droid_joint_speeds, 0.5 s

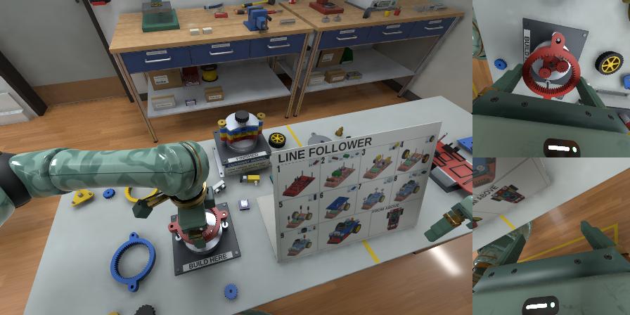R joints -6 52 26 115 164 164 111, 298 -496 115, -11 0 -99, 1 -100 0, 110. L joints 72 31 -84 126 108 -119 55, 335 90 109, 0 0 -100, 98 21 1, 103. Torso joints 335. Base. Head 0 50. Camera 144 0 567, 64 0 -77, 0 -100 0

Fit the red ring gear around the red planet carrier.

[0.00, 0.00, 0.00, 0.00, 0.00, 0.00, 0.00, 0.00, -0.07, 0.00, -0.01, -0.02, -0.09, 0.03, -0.04, 0.16, 0.000, 0.000, 0.000, 0.000, 0.00, 0.00]
